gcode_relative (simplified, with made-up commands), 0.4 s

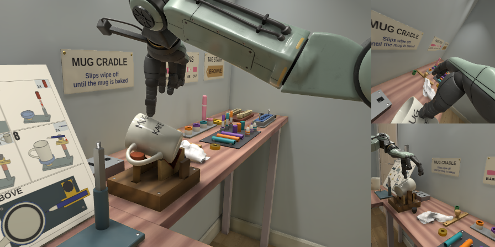R 487 -446 203, 5 -32 -95, -33 -90 28, 102, tips 19 -5 149, 31 117 150, 8 117 150, -14 49 80. Base. Camera 513 215 299, -13 -96 -23, -99 13 3

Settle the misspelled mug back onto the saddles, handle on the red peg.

G91 G1 X37.4 Y45.7 Z-14.0 A4.9 B11.2 C2.5 S102.0
